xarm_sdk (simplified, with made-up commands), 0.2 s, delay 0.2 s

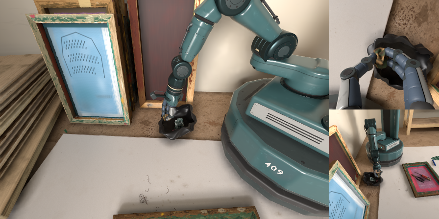R 402 322 163, 12 20 -97, 90 -44 2, 9, tips 0 -17 122, 10 7 124, -10 6 123. Camera 42 639 622, 57 -49 -66, -66 -75 -1
arm.set_servo_cartesian([402.3, 322.2, 162.5, 178.6, -13.3, 64.5])
arm.set_gripper_position(75)
arm.move_thumb(0.0, -17.3, 122.3)
arm.move_index(9.7, 6.9, 123.6)
arm.move_middle(-9.7, 6.0, 123.1)

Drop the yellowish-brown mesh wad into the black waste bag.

arm.set_servo_cartesian([406.0, 252.1, 110.0, 178.7, -12.1, 64.5])
arm.set_gripper_position(50)
arm.move_thumb(0.0, -15.1, 122.3)
arm.move_index(9.7, 4.4, 122.3)
arm.move_middle(-9.7, 5.0, 122.9)
